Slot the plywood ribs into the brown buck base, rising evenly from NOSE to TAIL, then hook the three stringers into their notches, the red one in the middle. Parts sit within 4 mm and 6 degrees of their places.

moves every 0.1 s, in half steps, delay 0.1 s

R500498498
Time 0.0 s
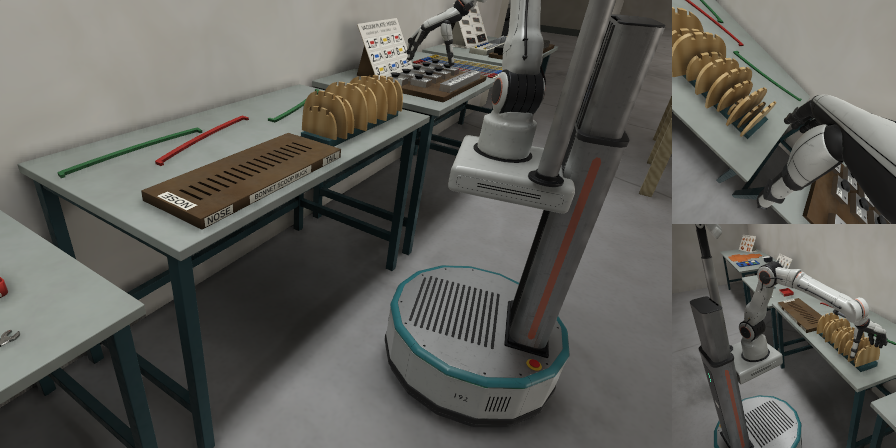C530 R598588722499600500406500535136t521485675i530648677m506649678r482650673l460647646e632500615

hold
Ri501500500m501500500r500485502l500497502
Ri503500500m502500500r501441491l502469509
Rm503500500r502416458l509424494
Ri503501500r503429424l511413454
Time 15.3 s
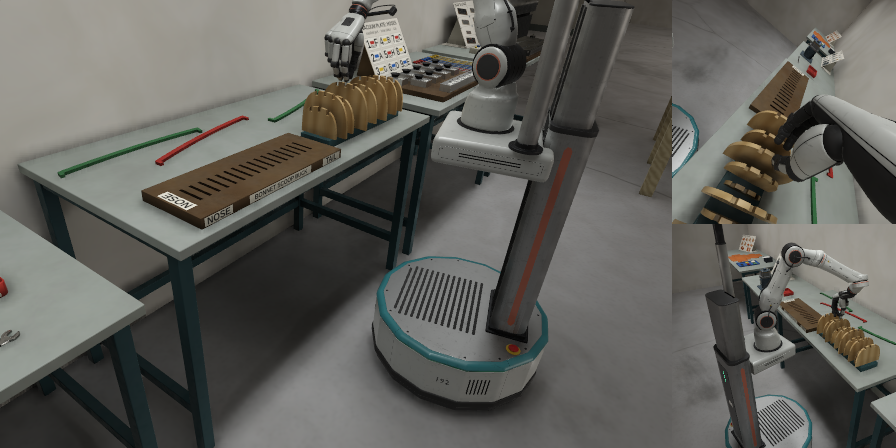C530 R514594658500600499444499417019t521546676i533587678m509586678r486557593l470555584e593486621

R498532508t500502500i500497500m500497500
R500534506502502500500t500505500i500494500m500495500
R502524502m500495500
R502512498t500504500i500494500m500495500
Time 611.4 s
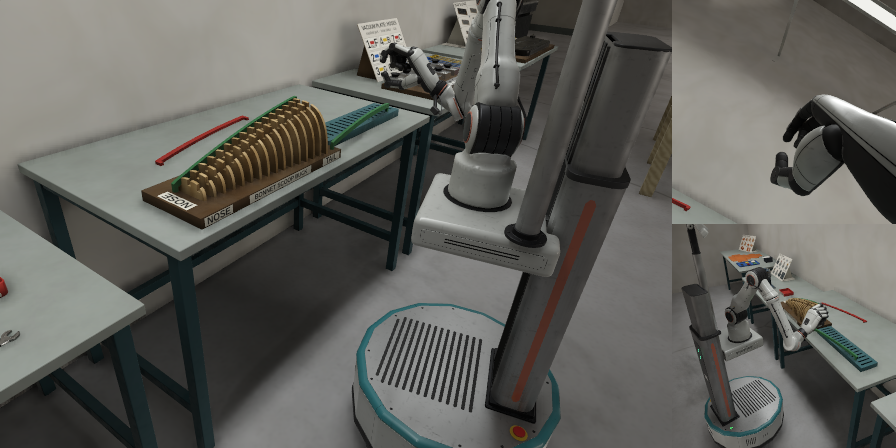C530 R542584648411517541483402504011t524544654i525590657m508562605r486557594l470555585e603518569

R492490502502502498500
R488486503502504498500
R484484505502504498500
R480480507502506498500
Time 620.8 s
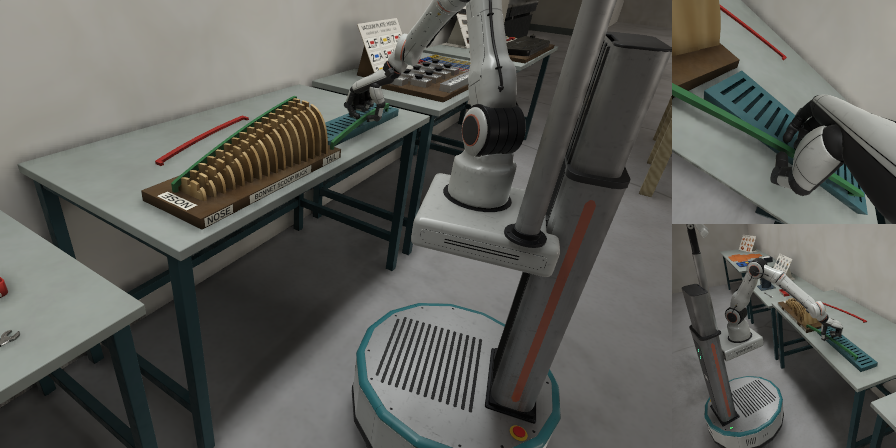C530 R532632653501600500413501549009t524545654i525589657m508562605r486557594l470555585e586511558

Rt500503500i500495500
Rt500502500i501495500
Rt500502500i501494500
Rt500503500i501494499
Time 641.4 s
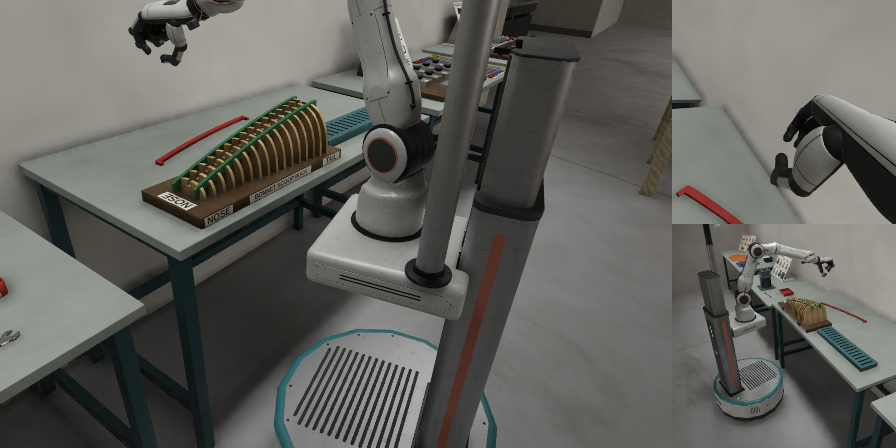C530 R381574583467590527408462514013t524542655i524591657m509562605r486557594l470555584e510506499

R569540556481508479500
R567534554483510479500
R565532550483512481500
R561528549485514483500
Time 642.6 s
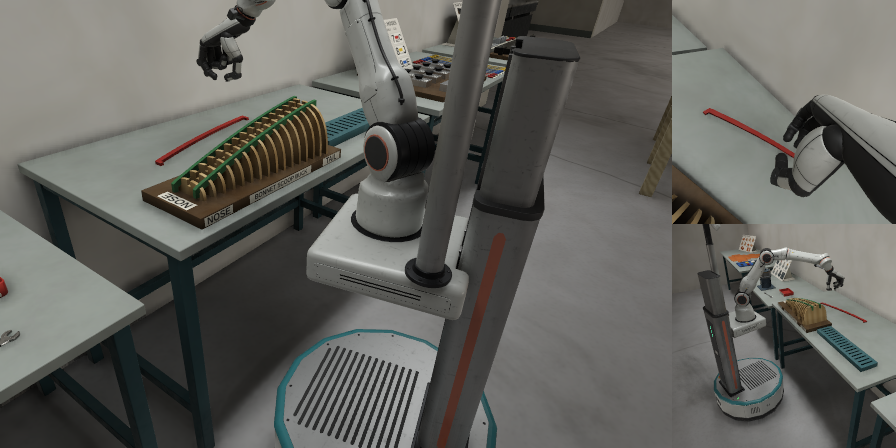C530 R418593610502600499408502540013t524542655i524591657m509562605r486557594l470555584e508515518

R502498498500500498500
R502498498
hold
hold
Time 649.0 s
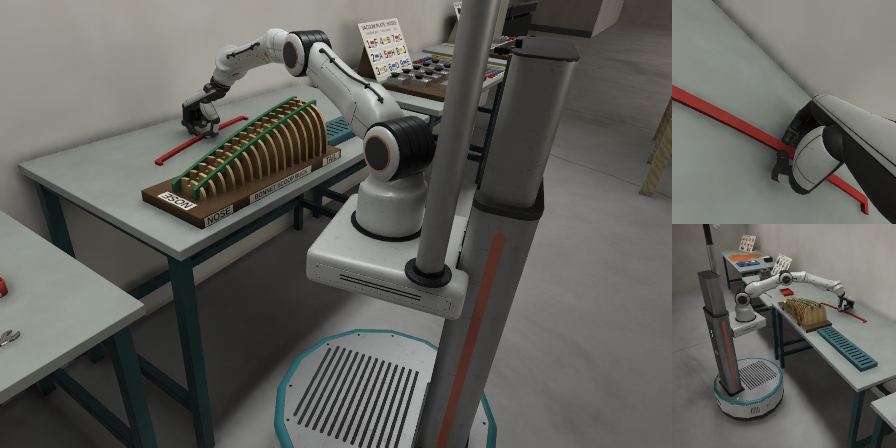C530 R393647628503600499409503540002t524548654i526582656m509561602r486557591l470555582e486556541

Rt501508497i501493497m500500495r500500496l501501496
R502498498r500500496
Rm500500496r500501496l500501497
Ri501492497m500500496r500501496l500501497
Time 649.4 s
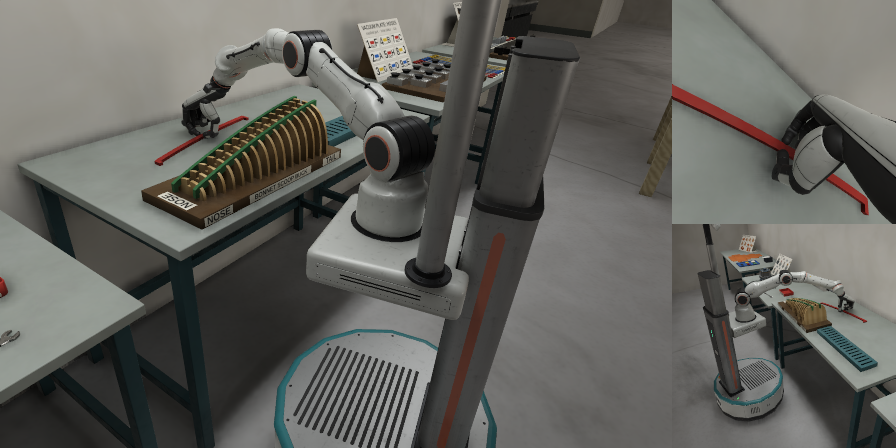C530 R393647628503600499409503540002t524549654i526582656m509561596r486557586l470557577e486556541

hold
Rm500501496r499501496l500501497
R502498498
hold
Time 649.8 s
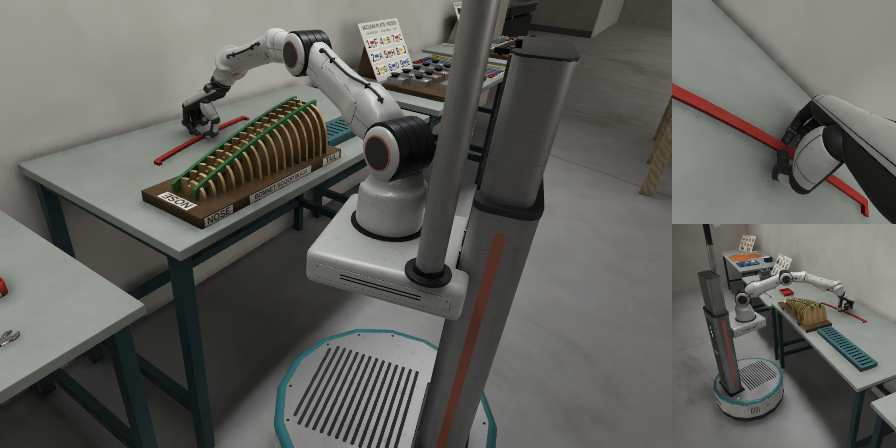C530 R393647628503600499409503540002t524549654i526582656m509562592r486558582l470558574e486556541

Rm500502498r500502498l500501499
R502496498
R502494498
R502492498r499502499
R500490498
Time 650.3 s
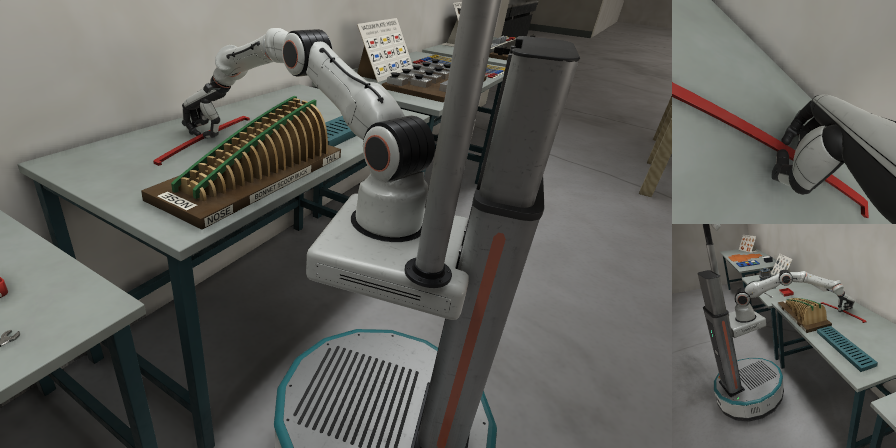C530 R394646628503600499409503540003t524549654i526582657m509564589r486560580l469559572e486555541

R500488498
R500486498
R502482498
R502482498
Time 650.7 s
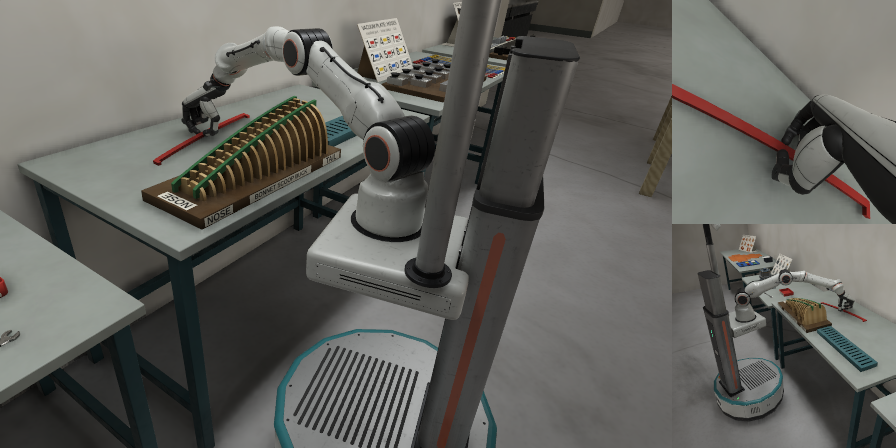C530 R393644628503600499409503540003t524549654i526582657m509564589r485561579l469559572e487554540

R502484498
R500488498
R500490498
hold
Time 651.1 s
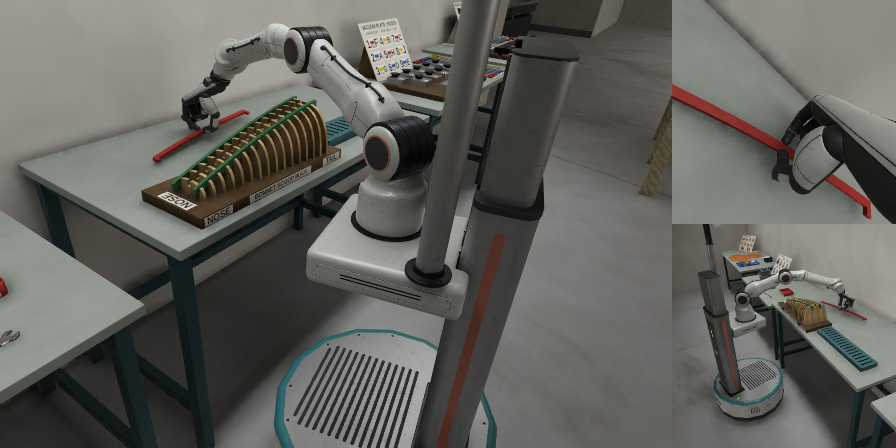C530 R393642628503600499409503540003t524549654i526582657m509564589r485561579l469559572e487553540

R502494498
hold
hold
hold
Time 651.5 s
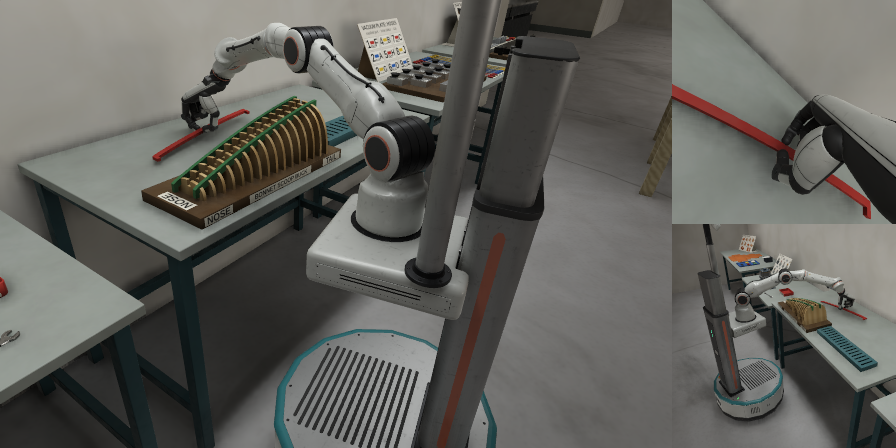C530 R393641628503600499409503540003t524549654i526582657m509564589r485561579l469559572e487553540

R504488500
R508478502
R514464505
R519458509
R527454515500502500500
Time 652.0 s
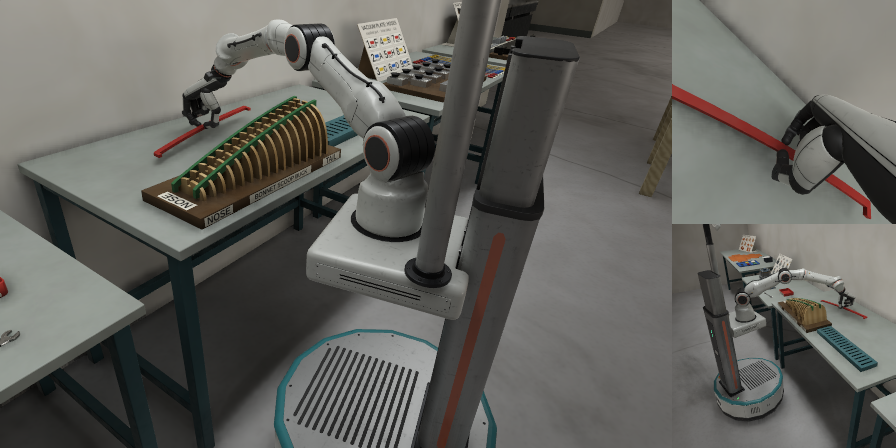C530 R395637628503600499409503540003t524549654i526582657m509564589r485561579l469559572e488551540

R537452522502502502500
R552458535504502506500
R567470544505504510500
R579480554505504514500
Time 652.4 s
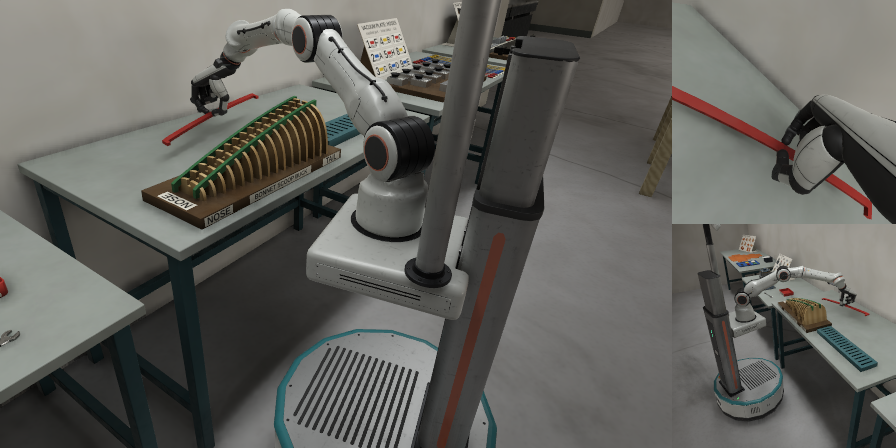C530 R404627636500600502409499542003t524549654i526582657m509564589r485561579l469559572e495544541

R585484559507504516500
R588488563507504514500
R588488563509506514500
R590488563509506516500
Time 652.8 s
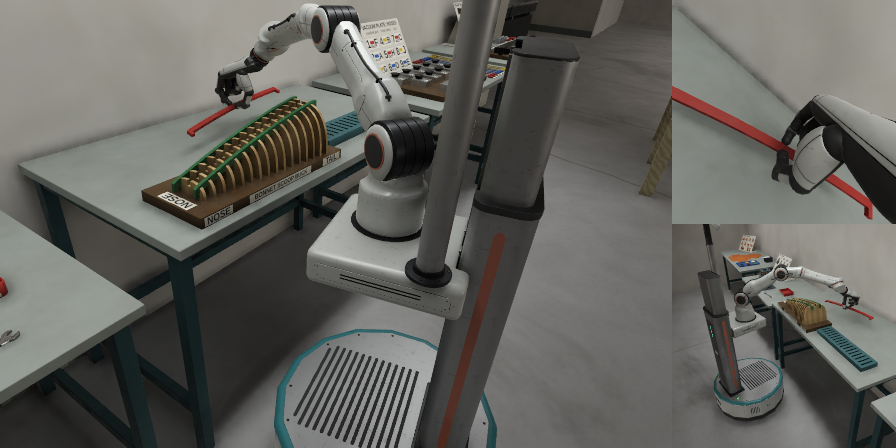C530 R420624648490599506411488544003t524549654i526582657m509564589r485561579l469559572e504542544

R588488561509506516500
R588488563507506516500
R588490563507506516500
R590490563509504514500
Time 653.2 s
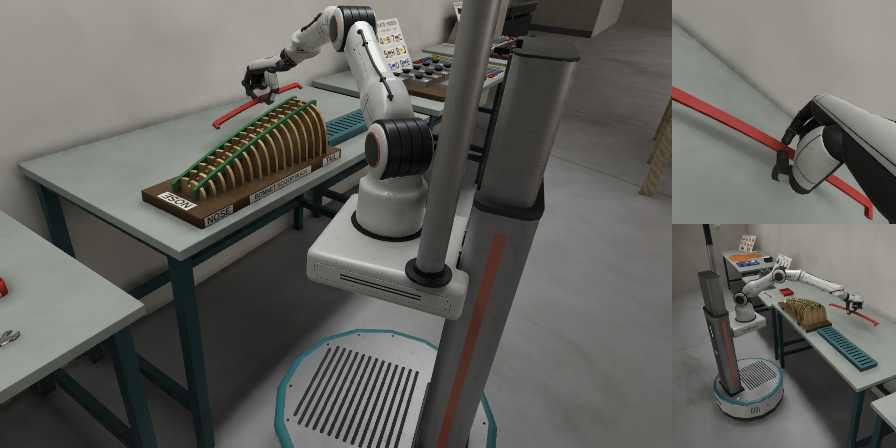C530 R439622663479597513415475547003t525549654i526582657m509564589r485561579l469559572e514542548

R588488563509504514500
R590488563509506516500
R591490559509506518500
R595490551509504518500
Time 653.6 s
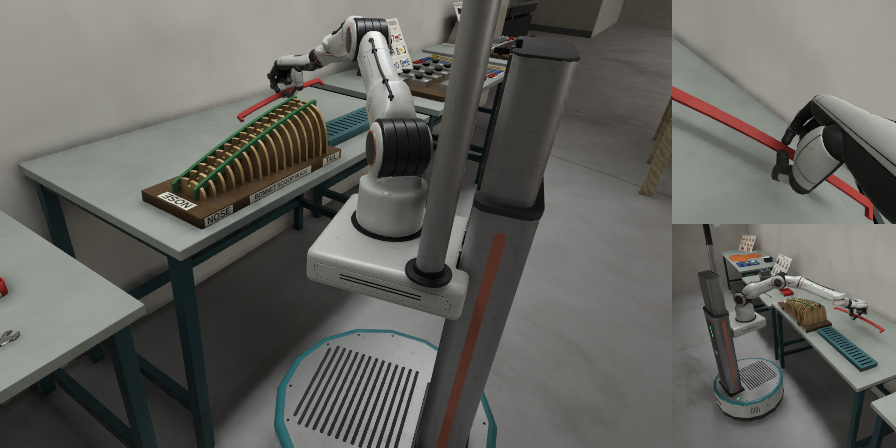C530 R458620679469593520420463548003t525549654i526582657m509564589r485561579l469559572e524550555

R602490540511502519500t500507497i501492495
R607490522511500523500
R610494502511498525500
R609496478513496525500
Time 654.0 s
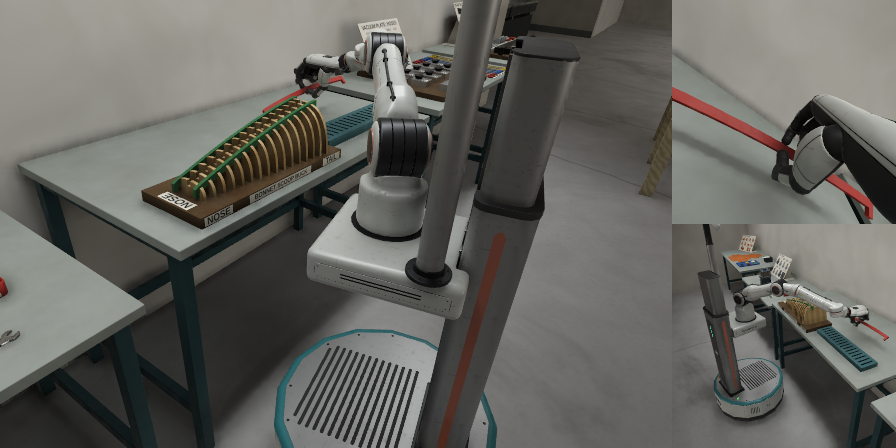C530 R479617689456585528428448546003t524548654i526582656m509564589r485561579l469559572e536557559

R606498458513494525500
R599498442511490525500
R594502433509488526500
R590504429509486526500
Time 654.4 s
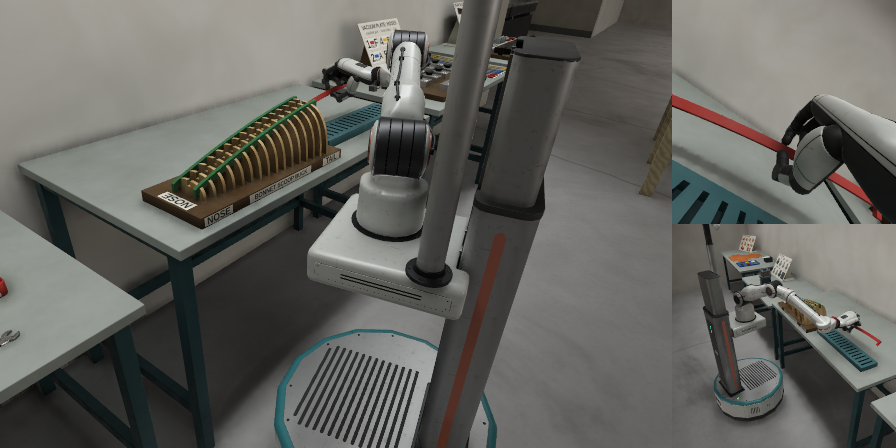C530 R502616682440572535438431537003t524548655i526581656m509564589r485561579l469559572e550554557

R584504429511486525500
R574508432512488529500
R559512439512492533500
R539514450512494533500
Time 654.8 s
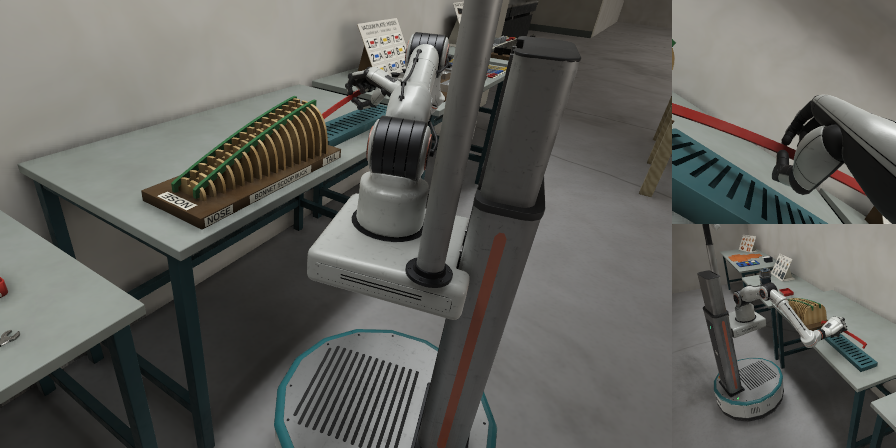C530 R523616666424552538453415523003t524548655i526581656m509564589r485561579l469559572e564558555

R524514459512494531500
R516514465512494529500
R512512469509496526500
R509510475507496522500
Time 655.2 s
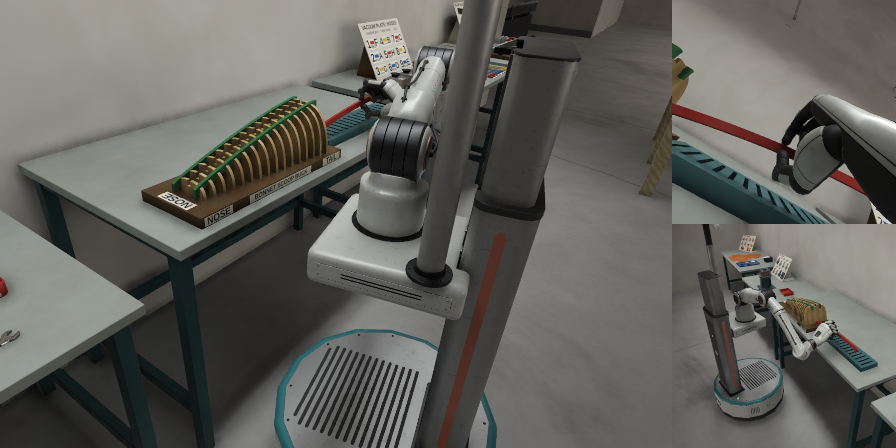C530 R528617659415533541471405514003t524548655i526581656m509564589r485561579l469559572e567564556

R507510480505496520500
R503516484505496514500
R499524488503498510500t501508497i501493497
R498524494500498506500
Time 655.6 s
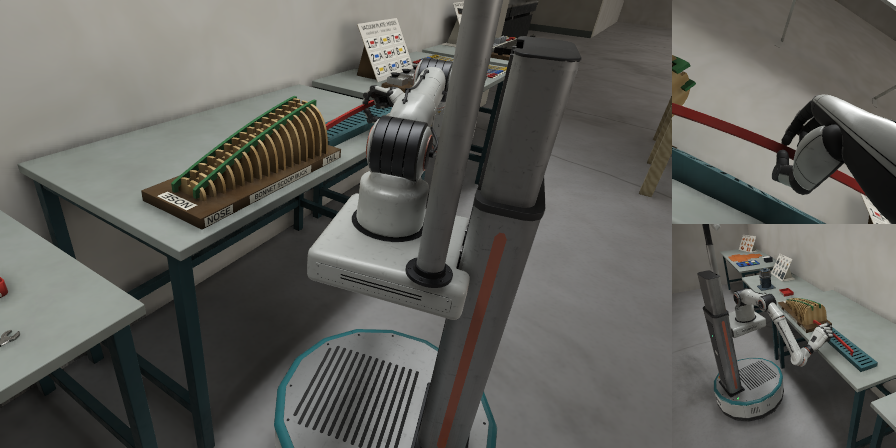C530 R531619655411519542483402509003t524548655i526581656m509564589r485561579l469559572e568572557

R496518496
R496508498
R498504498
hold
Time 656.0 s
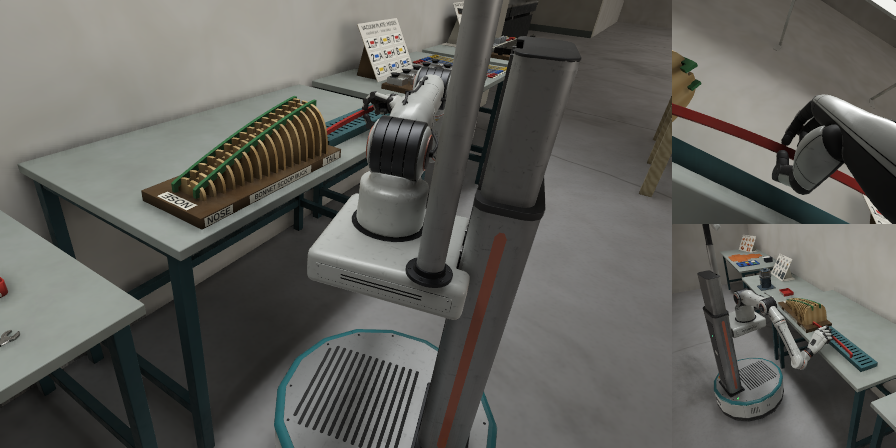C530 R531624654410516541486401509003t524548655i526581656m509564589r485561579l469559572e568577558

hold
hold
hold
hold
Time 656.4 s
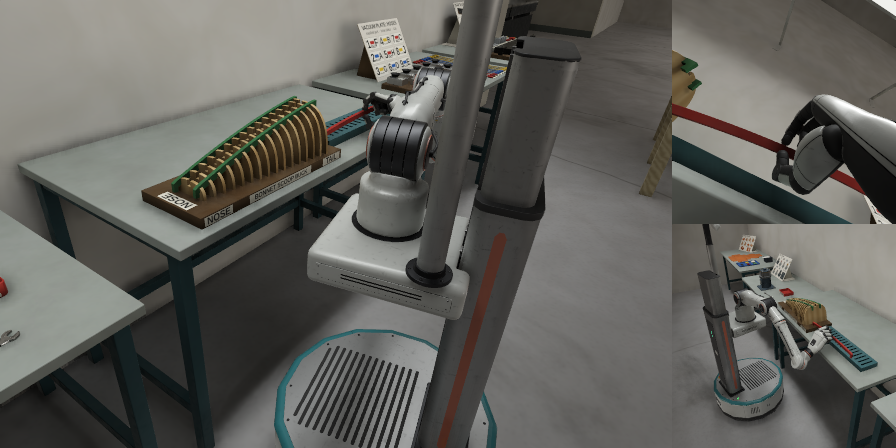C530 R531624654410517541486401509003t524548655i526581656m509564589r485561579l469559572e568577558

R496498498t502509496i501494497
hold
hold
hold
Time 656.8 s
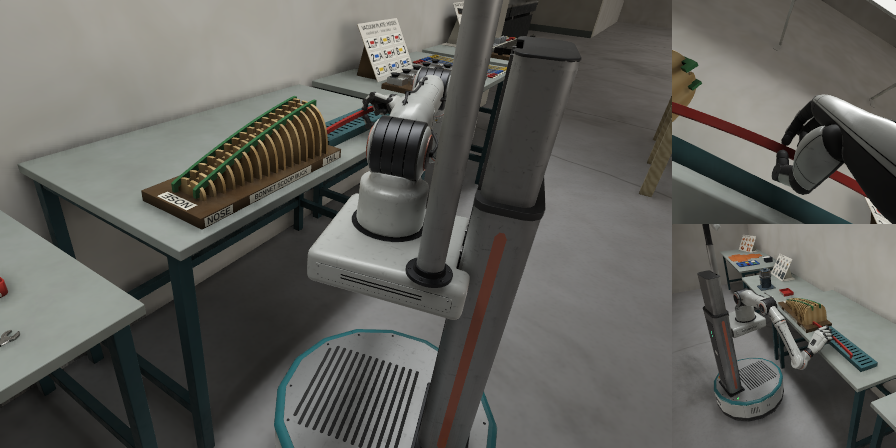C530 R530624654410517541486401509003t524548655i526581656m509564589r485561579l469559572e568576558

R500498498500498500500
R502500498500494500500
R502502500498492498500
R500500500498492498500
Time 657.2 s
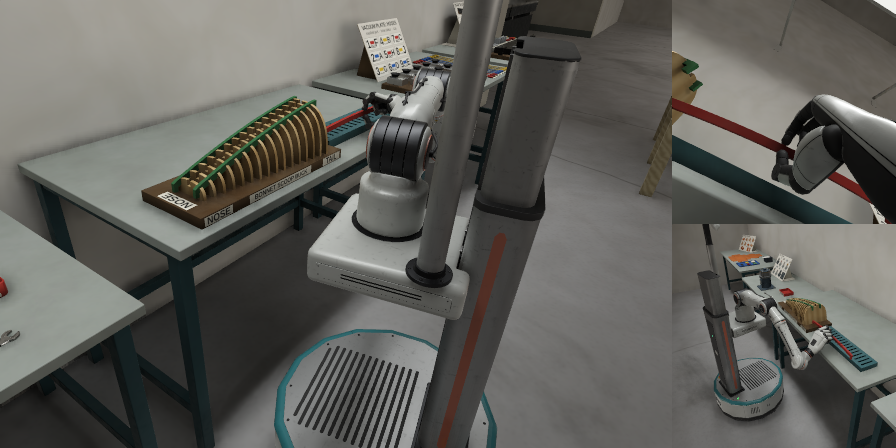C530 R530624654409517539486401508003t525548655i526581656m509564589r485561579l469559572e568578558

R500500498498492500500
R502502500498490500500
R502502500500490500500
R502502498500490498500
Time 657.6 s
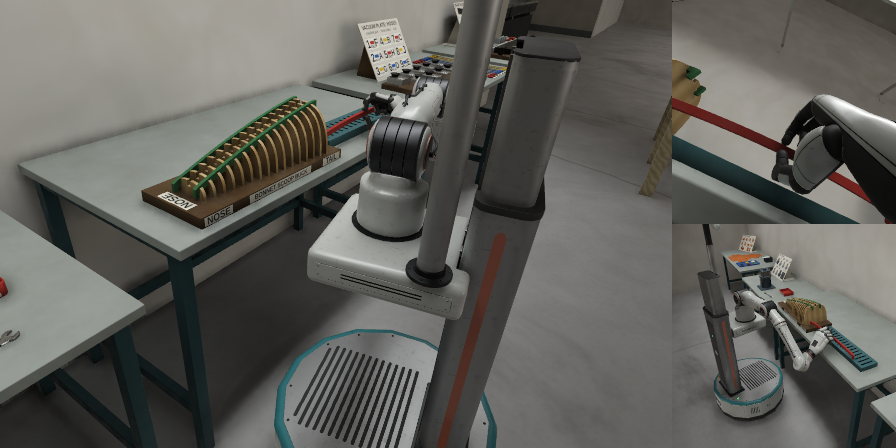C530 R531624654407518532484402509003t525548655i526581656m509564589r485561579l469559572e569583558

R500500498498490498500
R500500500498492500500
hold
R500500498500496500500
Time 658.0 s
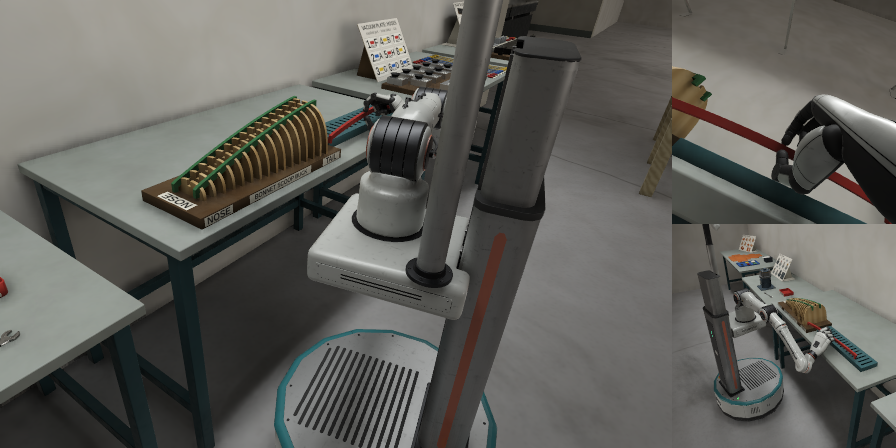C530 R531625654405519524483402509003t525548655i526581656m509564589r485561579l469559572e569590558

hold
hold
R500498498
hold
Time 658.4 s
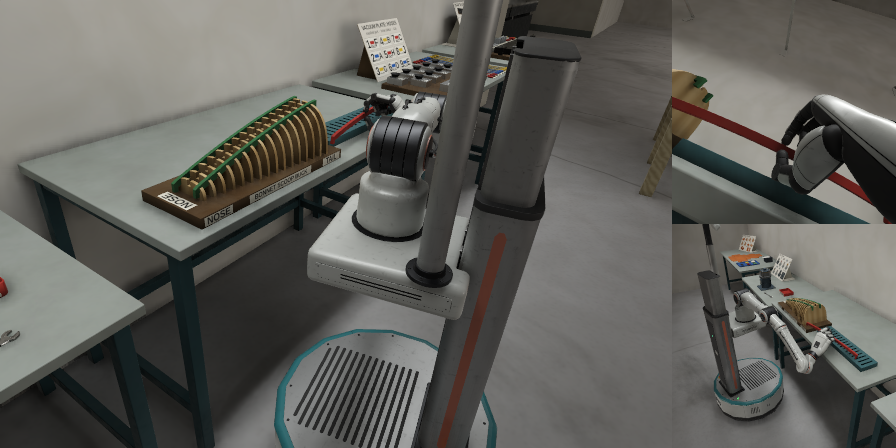C530 R531625653404519523483402508003t525548655i526581656m509564589r485561579l469559572e569593558

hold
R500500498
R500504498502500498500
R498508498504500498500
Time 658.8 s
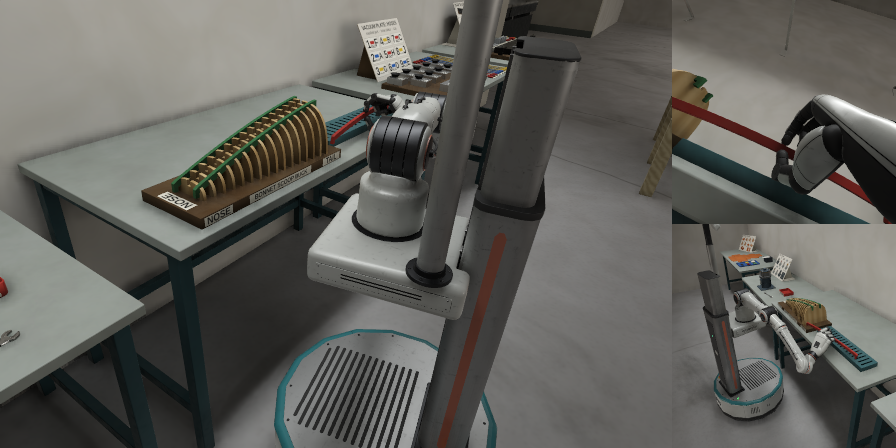C530 R531626653404519523483402508003t525548655i526581656m509564589r485561579l469559572e569593558

R498508500
R498506500
R500504498
R500504496
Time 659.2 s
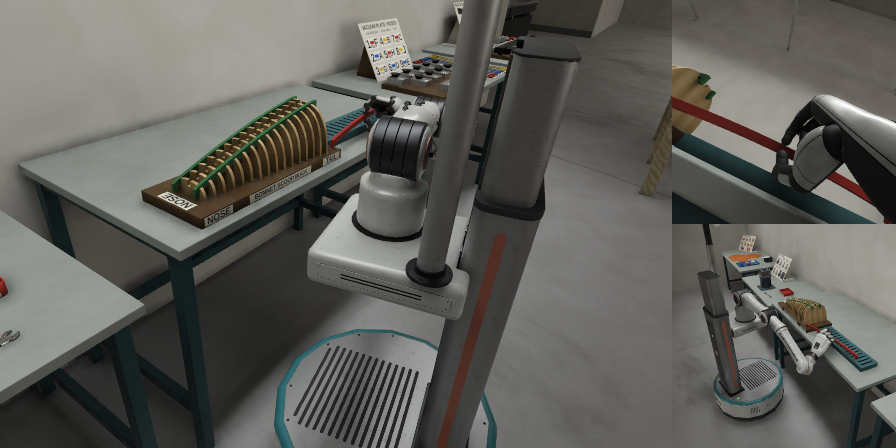C530 R531627654405519523482402507003t525548655i526581656m509564589r485561579l469559572e569596558

R500502498
R498502498
R498502498
R498502498i501495498
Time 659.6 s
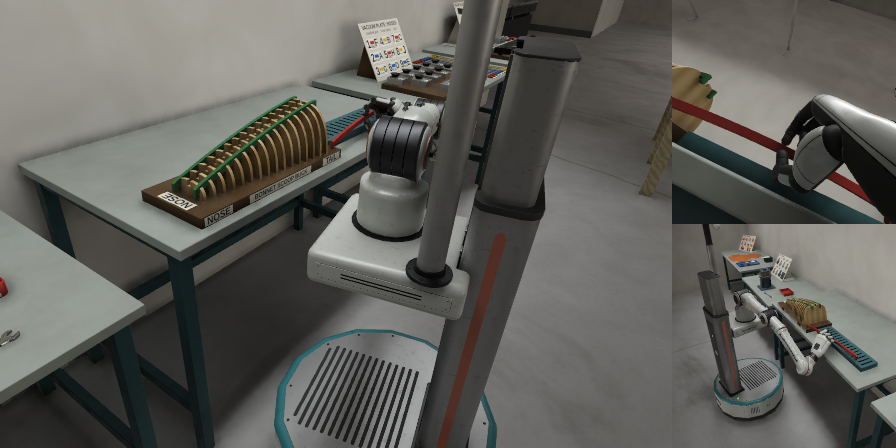C530 R531629654405519523482402507003t525548655i526581656m509564589r485561579l469559572e569597558

R500502498
R500504498
R500506498
R498498498
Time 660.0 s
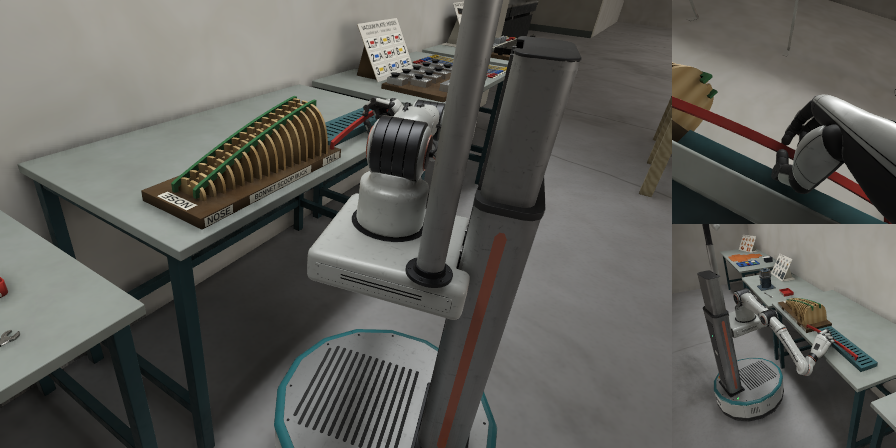C530 R531629654405519523482402506003t525549655i526582657m509564589r485561579l469559572e568599558

hold
hold
R500498498
hold
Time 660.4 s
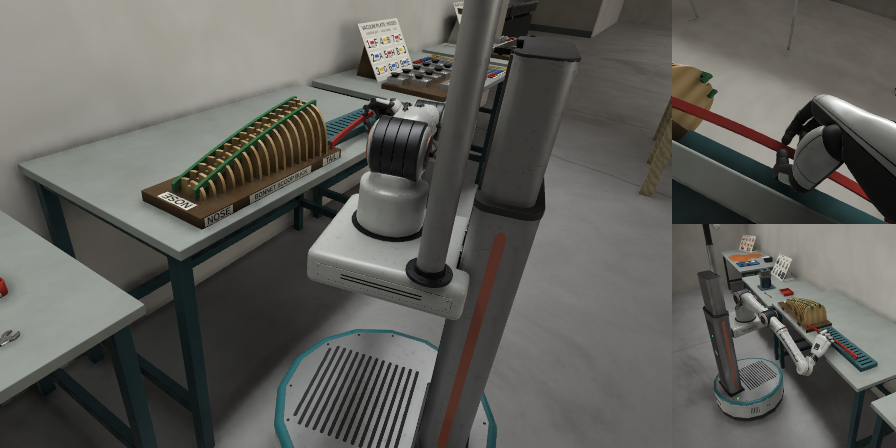C530 R531629654405519523482402507002t525550655i526583657m509564589r485561579l469559572e568598558

hold
Rt500506497
R500498496t500503499i500497499
R502498496t500499500i500501500
Rt500499500
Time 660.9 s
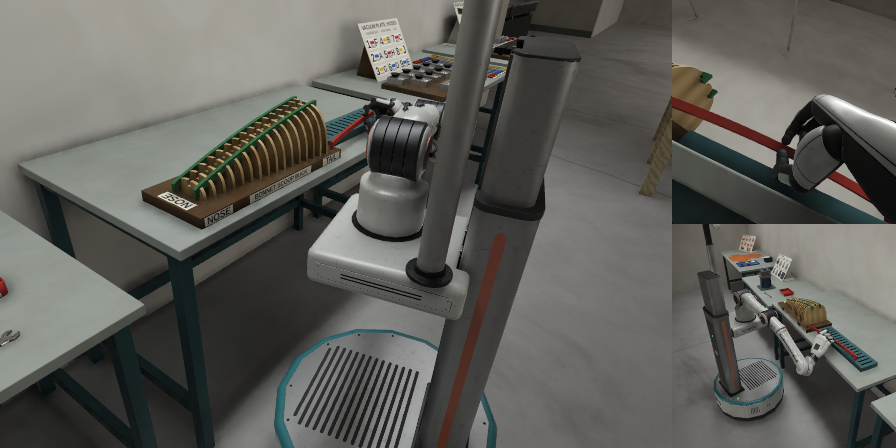C530 R531629653405519523482402507003t525549655i525582657m509564589r485561579l469559572e569598558

R504498498t500498500i500503500
R508498496t500497500i500503500
R512498495t500496500i499505500m500499505r500499502l500499502
R518498493t500499500i500502500m500498510r500497509l500499505
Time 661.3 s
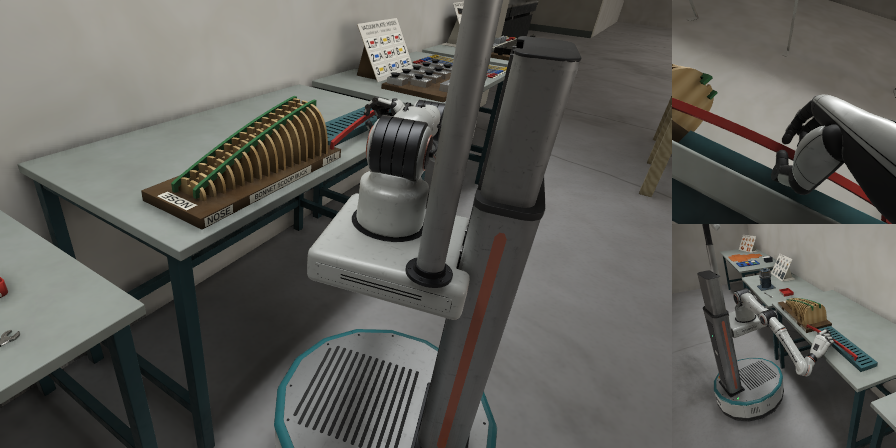C530 R533629653405519523482402507007t525547655i526585657m509564589r485561579l469559572e569598557

R528494490t500497500i499504500m500497511r500498506l501498505
R536484490t500498500m500499510r501496506l501497508
R534466490r501497505l501498506
R526446491l501499505
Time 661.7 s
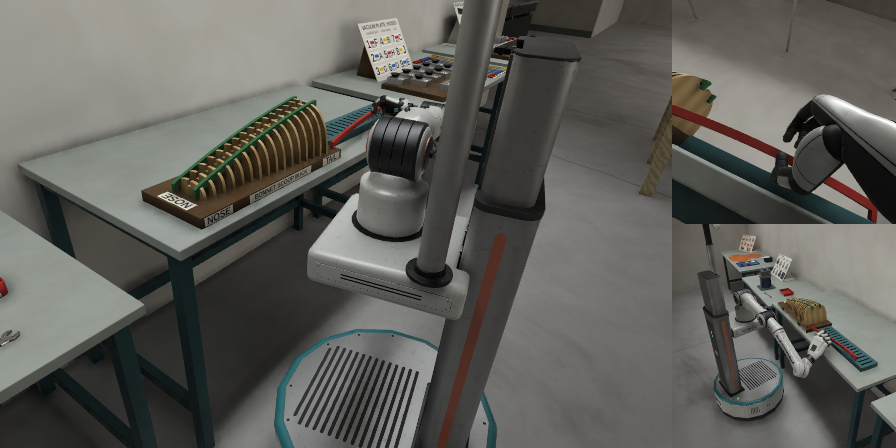C530 R540627652405519523482402507010t525544655i525590657m509561602r486557588l469556580e572598556

R516422493m499501502r500500503
R506406496r499501502l501500502
R500398498
R498394498m500500501r500501502
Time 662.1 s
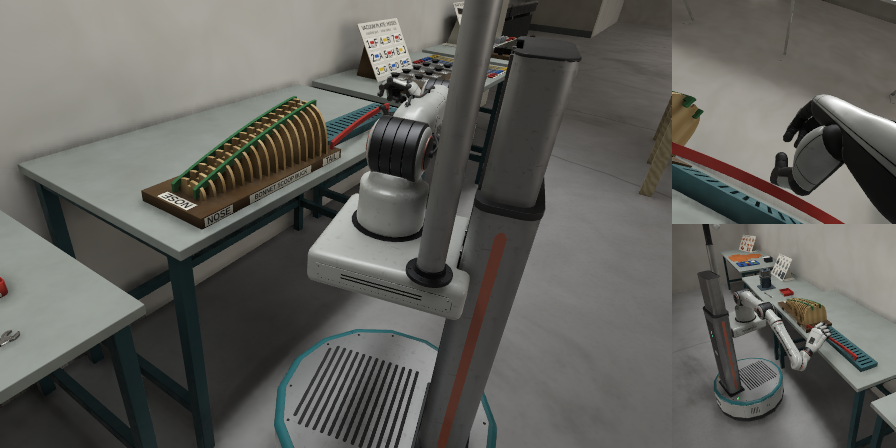C530 R543606651405519524482402507012t524543655i525591657m509562605r486556592l470556584e574577556

R498404498
R498414498
R498430498
R498446498
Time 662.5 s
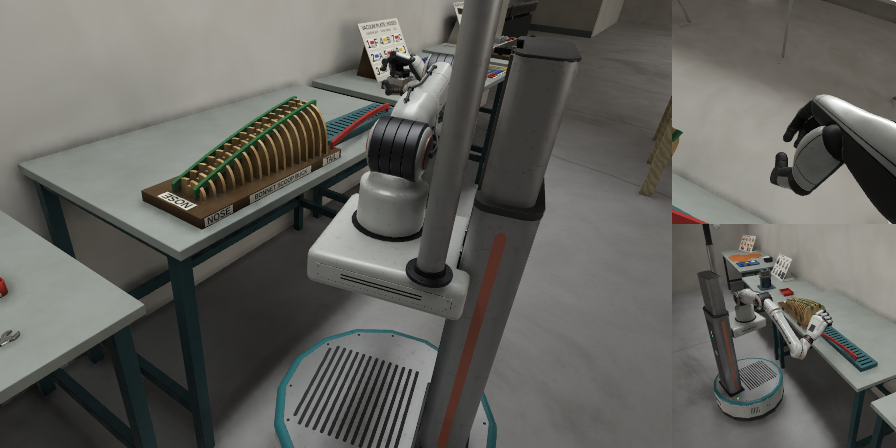C530 R543589651405520523482402507012t525543655i525591657m509562605r486557593l470556585e573566554

R498470498
hold
R498500498
hold
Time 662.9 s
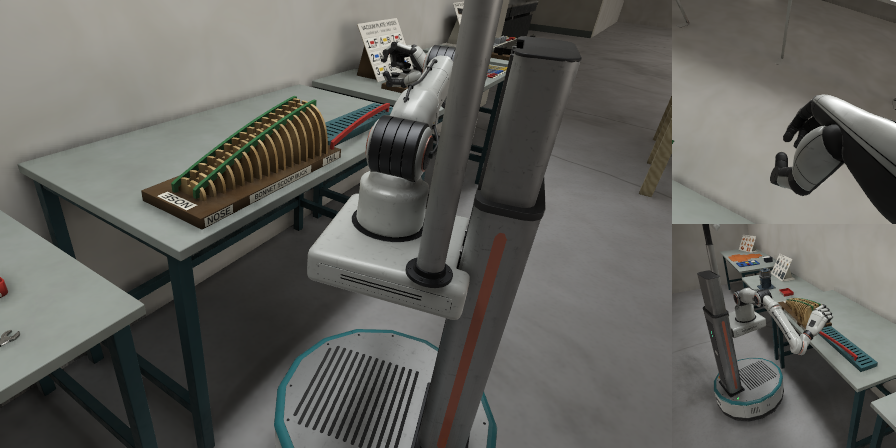C530 R543584651405519523482402507011t525543655i525591657m509562605r486557593l470556585e573562553

hold
R498498498
R496498498
R496496500498500500500
R494494500496500500500
R492492502494500498500
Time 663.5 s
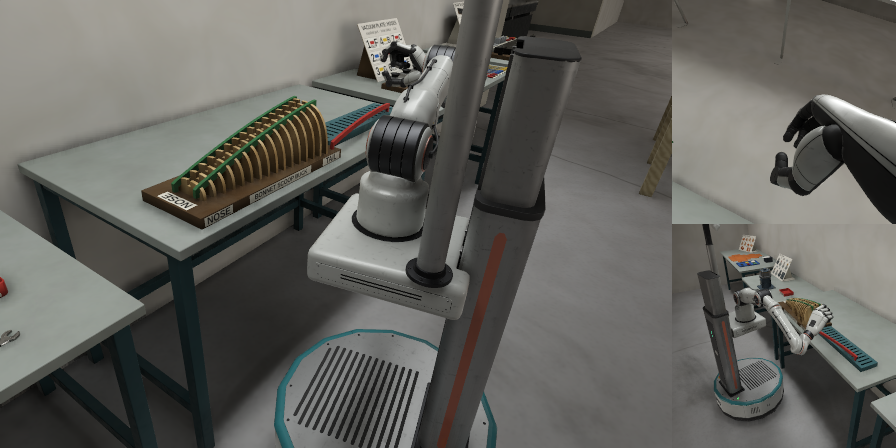C530 R542583651405519523482402508011t525543655i525591657m509562605r486557593l470556585e572561553

R490490503494500498500
R490488505494500500500
R488488505492502500500
R486488507490502499500
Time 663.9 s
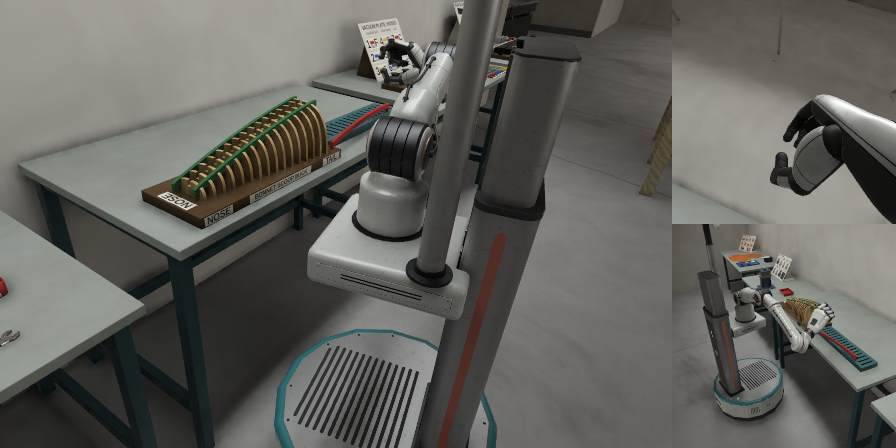C530 R541582652405521521482403513011t525543655i525591657m509562605r486557593l470556585e572560552

R484488507490502497500
R482488509488502497500
R480488509488502497500
R479486511486502497500
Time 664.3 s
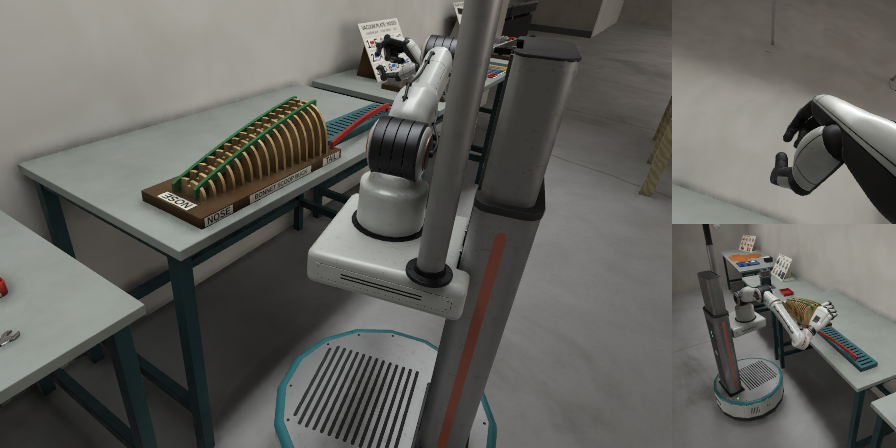C530 R537580654405524520480404522012t525543655i525591657m509562605r486557593l470556585e570556552

R479488511486504497500
R479490511486506495500
R477490511484506493500
R475492511484506493500
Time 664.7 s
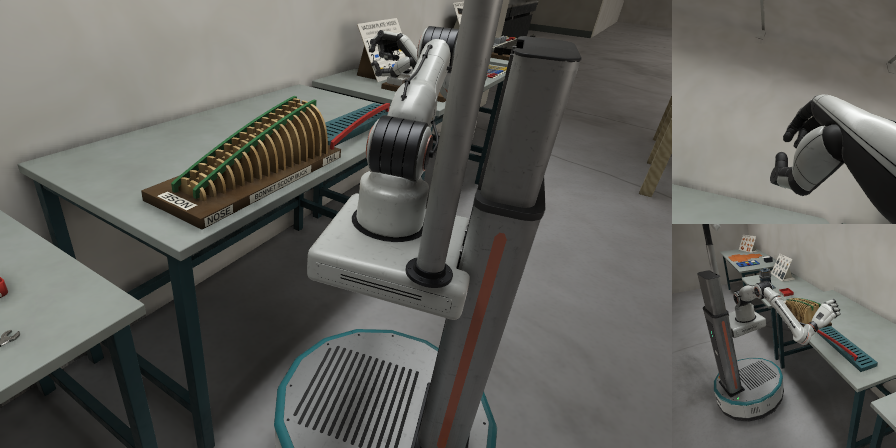C530 R532578658406530519478409535012t525543655i525591657m509562605r486557593l470556585e567549550

R473494512483508491500
R473496514481508489500
R473498514481508487500
R475504511481510487500
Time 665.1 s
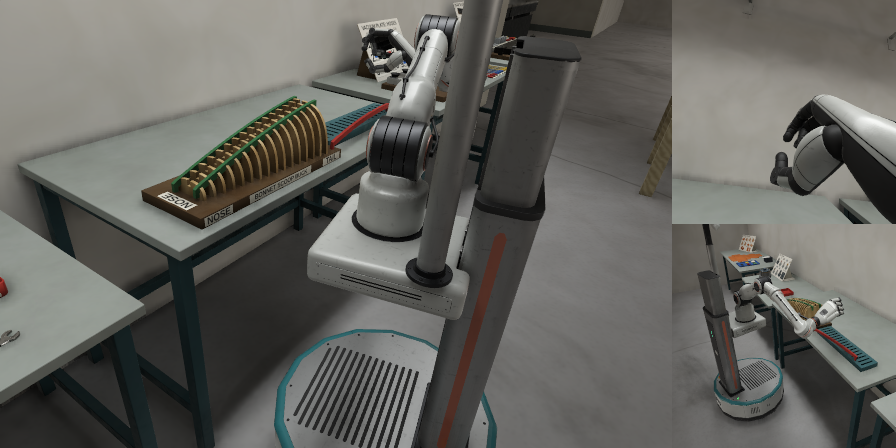C530 R527578660409538518474416547012t525543655i525591657m509562605r486557593l470556585e564544548

R474506509481512485500
R476508509483514483500
R478510507483514481500
R480514507485514479500
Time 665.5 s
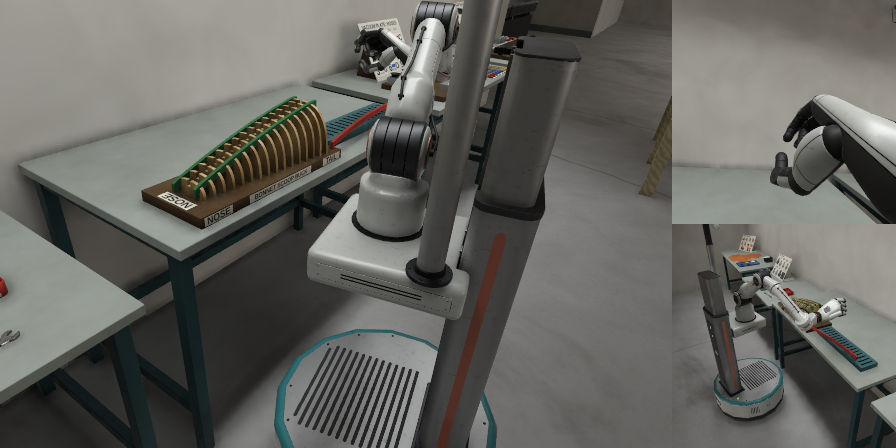C530 R522581663415550519470426561012t525543655i525591657m509562605r486557593l470556585e560537545

R482516505487516477500
R486516503489516475500
R492516502492516472500
R496516502496516468500
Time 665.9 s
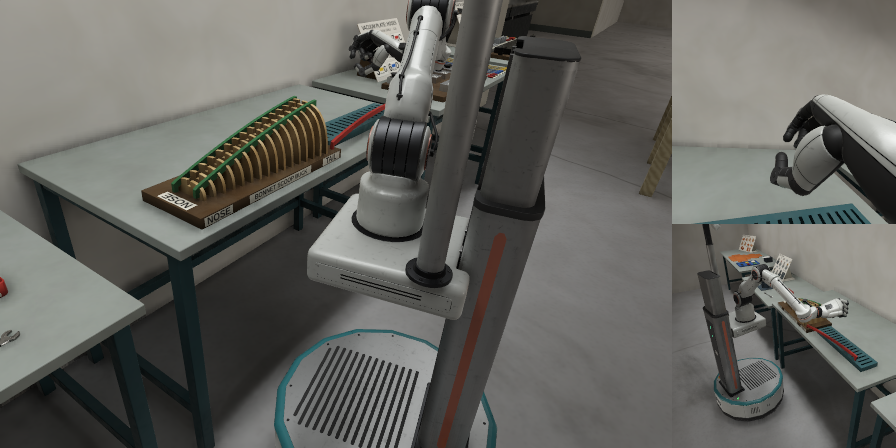C530 R519587665429567522465440572012t525543655i525591657m509562605r486557593l470556585e554527538

R498514500500516464500
R504510500506516460500
R510504499512514457500
R514498499515510453500
